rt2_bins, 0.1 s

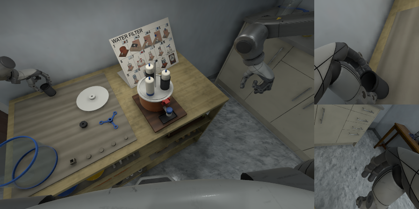R 490 -464 205, 0 0 -100, -51 -86 0, 42, tips 14 22 134, 26 79 135, 7 80 135, -11 44 71. L 715 587 79, 0 0 -100, -94 35 0, 42, tips 14 -21 134, 26 -79 135, 7 -80 135, -11 -44 68. Base. Head -6 56. Camera 127 -6 665, 56 -6 -83, -10 -100 0

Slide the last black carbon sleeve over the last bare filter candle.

0 128 128 128 128 128 128 152 128 128 128 128 128 128 128 128 128 128 128 128 128 128 136 128 128 128 189 128 128 128 128 128 128 128 128 128 128 128 127 128 128 128 128 128
